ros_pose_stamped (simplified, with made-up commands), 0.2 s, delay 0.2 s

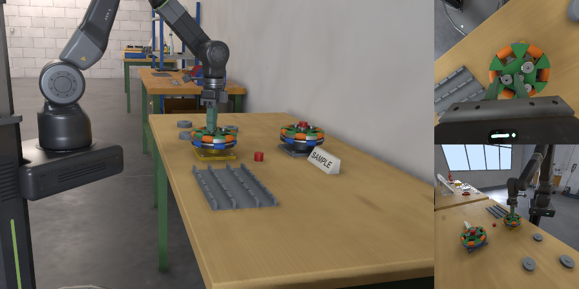R 393 -279 104, 0 0 -100, 92 39 0, 31. Base. Camera -584 -1010 388, 78 56 -27, 59 -80 3
pose: {position: {x: 0.3928, y: -0.2791, z: 0.1039}, orientation: {x: -0.554, y: -0.833, z: 0.001, w: 0.002}}
gripper: {position: 0.0314}
base: {forward: 0.0000, left: 0.0000, turn_left: 0.000}

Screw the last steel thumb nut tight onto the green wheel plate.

pose: {position: {x: 0.3920, y: -0.2787, z: 0.1042}, orientation: {x: -0.553, y: -0.833, z: 0.001, w: 0.003}}
gripper: {position: 0.0174}
base: {forward: -0.0002, left: -0.0001, turn_left: 0.000}
